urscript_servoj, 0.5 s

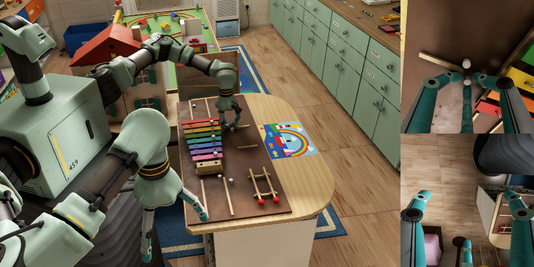R joints 103 36 -77 111 -121 133 120, 427 -148 298, 0 0 -100, 0 100 0, 142, tips 0 -82 147, 71 41 147, -71 41 147. L joints 105 91 -126 93 -115 82 -121, 323 605 25, 0 0 -100, -17 -99 0, 26, tips 0 21 146, 18 -11 146, -18 -10 147. Torso joints 337. Base. Camera 701 -541 863, -33 74 -59, 93 35 -7
servoj([1.8054, 0.6208, -1.3468, 1.9345, -2.1061, 2.3139, 2.0972]) # right
rq_move(0) # right
set_thumb([0.000, -0.082, 0.147]) # right
set_index([0.071, 0.041, 0.147]) # right
set_middle([-0.071, 0.041, 0.147]) # right
servoj([1.8368, 1.5952, -2.2006, 1.6215, -2.0076, 1.4271, -2.1156]) # left
rq_move(209) # left
set_thumb([0.000, 0.021, 0.146]) # left
set_index([0.018, -0.011, 0.146]) # left
set_middle([-0.018, -0.010, 0.147]) # left
set_torso([0.337])
set_base([0.000, 0.000, 0.0000])

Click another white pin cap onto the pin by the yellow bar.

rq_move(237) # left
set_thumb([0.000, 0.012, 0.146]) # left
set_index([0.012, -0.007, 0.146]) # left
set_middle([-0.010, -0.006, 0.147]) # left
set_base([0.000, 0.000, 0.0002])
